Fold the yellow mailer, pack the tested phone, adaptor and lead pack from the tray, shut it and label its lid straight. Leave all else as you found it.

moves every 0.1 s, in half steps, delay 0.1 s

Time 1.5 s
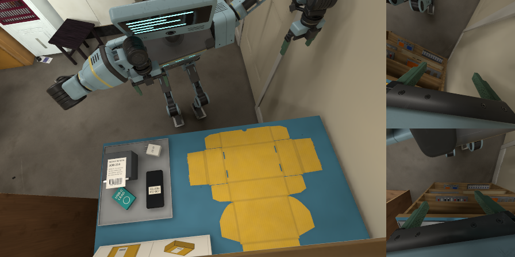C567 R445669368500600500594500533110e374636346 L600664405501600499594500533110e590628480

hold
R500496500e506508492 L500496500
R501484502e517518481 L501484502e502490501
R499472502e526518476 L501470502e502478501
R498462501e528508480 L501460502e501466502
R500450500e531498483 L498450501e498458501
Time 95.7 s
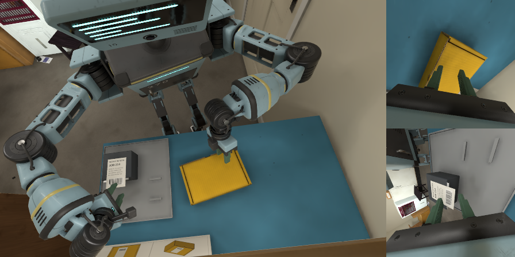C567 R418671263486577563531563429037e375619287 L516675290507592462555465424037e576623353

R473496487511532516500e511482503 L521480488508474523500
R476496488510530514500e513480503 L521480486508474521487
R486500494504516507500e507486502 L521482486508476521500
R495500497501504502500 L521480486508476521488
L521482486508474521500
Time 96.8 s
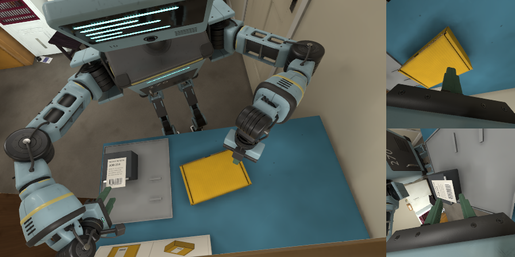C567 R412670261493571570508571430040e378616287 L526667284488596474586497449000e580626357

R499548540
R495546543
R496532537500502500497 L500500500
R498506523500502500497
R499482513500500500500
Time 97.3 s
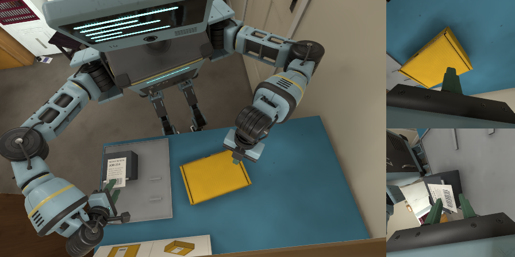C567 R411679269493571571507571430040e370618289 L526667284488596473586496449000e580626357

R500478506
R499484504
R499492504502500499485
hold
R500500500500500500477
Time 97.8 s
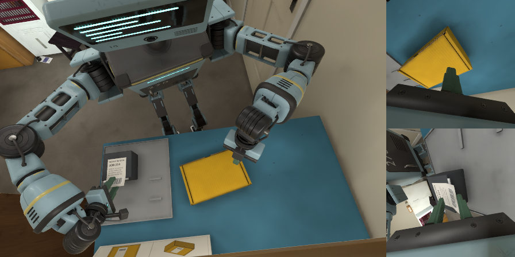C567 R411676271494571570507571430023e368616291 L526667284488596474586496449000e580626357

hold
hold
hold
hold
hold
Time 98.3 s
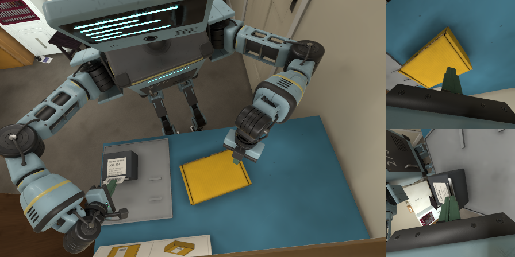C567 R411675272494570571507571430000e368616291 L526667284488596473586496449000e580626357

R501474502e498482507 L501502498505484505500
R500446506 L501502498508470508500
R499426504e487482512 L499502498509466510500e496492495
R502418499499496498500e500476508 L499502498509464510500
R513426496495478491500e525454508 L501500498511464509500
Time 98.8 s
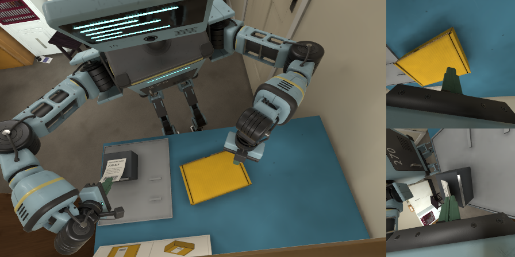C567 R411665272494571570507571430000e367612292 L526667284488596476594503465000e580625356

R529442494489460482500e541444507 L502502499511466509500
R540464495483448478500e538460504 L504502499509466510500
R543486496483442476500e527480501 L501502498509466510500
R541498497483440476500e520488498 L499502496511466509500
R545500496482440474500e516490500 L499502496511466509500
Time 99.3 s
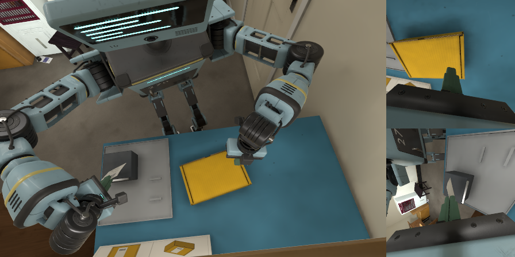C567 R419652271482580558544559432000e375602294 L526667283486597481599514499000e578625355

R547502497482440472500e511492501 L499502498509466510500
R547502497482440472500e509492502 L500502500509464510500
R547500497482440474500 L499500498509464510500
R549500497483440476500 L499502498509466510500
R551502496481440476500 L501502498511466509500
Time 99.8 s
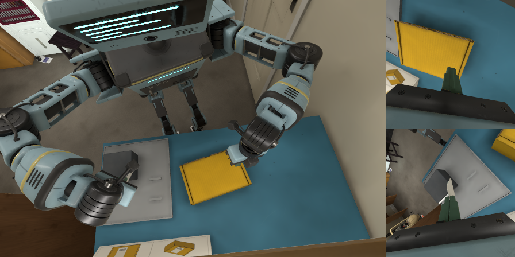C567 R432653270478593531588532464000e378600294 L526668283482597485592522533000e578625354

R551502498481438478500 L501502498511466509500
R553500497482436482500e510496499 L499500496509466510500
R555500497483438484500e516492500 L499500496509466510500
R558500498480438489500 L501502498509466510500
R558502498479436493500 L501502498511466509500
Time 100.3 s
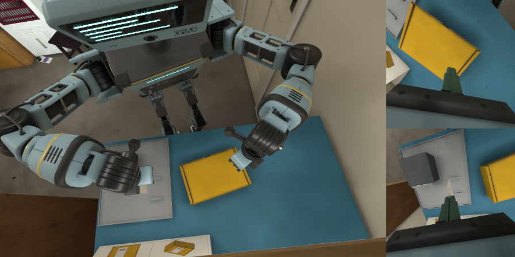C567 R446653269487599504598512518000e381599294 L526668282477597488573525563000e577626354

R558504498479436500500 L499502496511466509500
R560504498477436507500e541490499 L499502496509466510500
R562502497476438511500e550486500 L499502496509464510500
R562502497475440513500e551486502 L501500498509464510500
R560504498473440516500 L501500498509466510500
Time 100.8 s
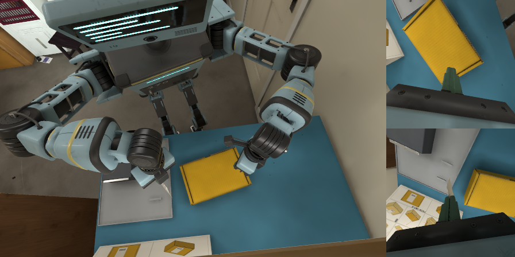C567 R463653269491597477570523568000e391597293 L526669281471595489546524586000e578627354

R562504497471440516500 L499502496511466509500
R562502499471440516500 L499502496511466509500e504498505
R562502499472440518500 L499502496509466510500
R564500499472442518500 L501500496509466510500
R560500500473446516500 L501500496509468510500
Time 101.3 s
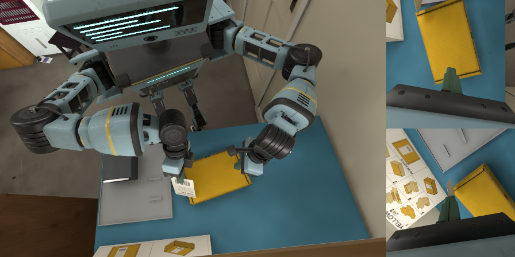C567 R480654268498586449517551584000e405595294 L526669280466593488513518598000e579627355

R537502500484464509500 L499500498506480507500
hold
R499500498
hold
L502500499 B500499501
